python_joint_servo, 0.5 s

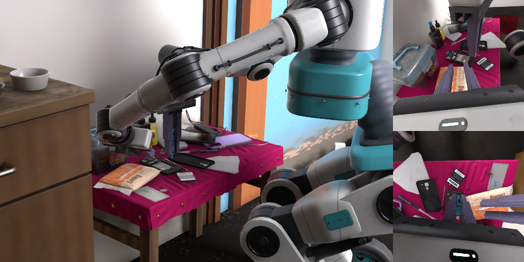R joints 45 1 -57 77 38 -103 88, 452 12 74, 0 0 -100, 53 85 0, 13. L joints 67 37 -103 66 -27 47 -104, 509 77 80, -1 -82 -57, -100 1 0, 30. Torso joints 88. Base. Camera -95 1618 706, 27 -91 -32, -96 -29 2
right.servo_j([0.790, 0.010, -0.989, 1.349, 0.657, -1.793, 1.539])
right.gripper.move(0.013)
left.servo_j([1.174, 0.641, -1.805, 1.147, -0.468, 0.829, -1.811])
left.gripper.move(0.030)
torso.move(0.088)
base.move(0.000, 0.000, 0.000)

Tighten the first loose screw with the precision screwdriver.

right.servo_j([0.730, -0.034, -0.892, 1.359, 0.548, -1.844, 2.019])
right.gripper.move(0.000)
